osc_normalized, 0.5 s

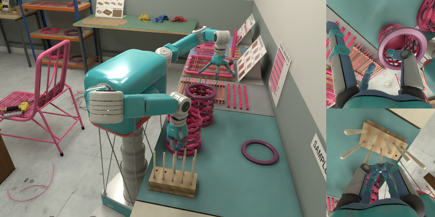R 375 -211 193, 1 0 -100, -100 10 -1, 1, tips 0 -6 122, 6 0 122, 0 9 123, -9 0 123. L 352 348 281, 1 -1 -100, 28 -96 1, 39, tips 0 26 123, 95 0 110, 0 -26 123, -95 0 109. Base. Camera 679 -919 880, -39 74 -54, 88 47 2

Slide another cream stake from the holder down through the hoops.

[0.004, 0.002, 0.086, 0.000, 0.000, 0.000, 1.00, 0.000, -0.007, 0.010, 0.007, 0.000, 0.014, 0.000, 0.008, 0.007, 0.000, 0.000, 0.006, 0.000, 0.000, 0.000, 0.000, 0.000, 0.000, 0.37, 0.000, 0.000, 0.000, 0.000, 0.000, 0.000, 0.000, 0.000, 0.000, 0.000, 0.000, 0.000, 0.000, 0.000, 0.000]
